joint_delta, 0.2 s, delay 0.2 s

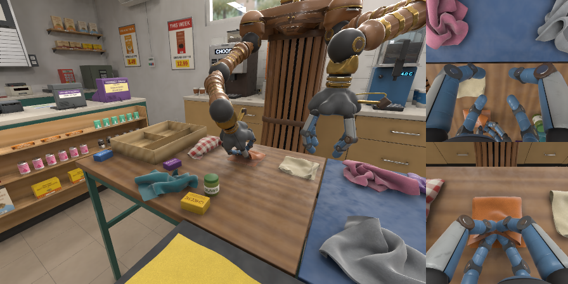R joints 3 67 -83 41 95 -109 -5, 652 0 48, -65 1 -76, 54 71 -46, 6, tips 0 -14 175, 12 -2 174, -1 11 174, -11 1 174. L joints 48 97 -110 94 96 -69 -91, 722 308 157, 0 0 -100, 71 71 0, 70, tips 0 45 178, 45 0 179, 0 -45 179, -45 0 178. Torso joints 386. Base. Camera 1377 333 391, -77 -53 -36, -56 83 -2

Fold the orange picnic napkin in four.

R416509503329493498400494t500507496i489502493m501490494r511499493 L500500500500500500500499t500500500i500500500m500500500r500500500
